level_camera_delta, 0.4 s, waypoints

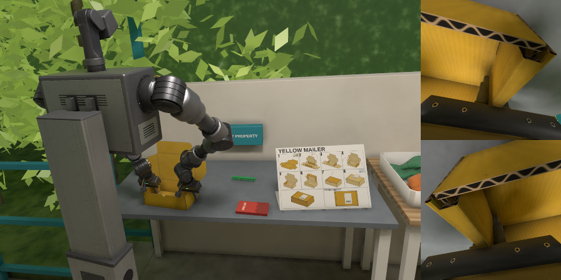R -146 824 1498, 16 90 41, -93 0 36, 10. L -366 824 1582, 15 90 40, -94 0 35, 9. Base. Camera 1624, -2 33 95, 100 8 0

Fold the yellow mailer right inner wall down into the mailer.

R500505501502500499498 L501500502502501499496 B500500500
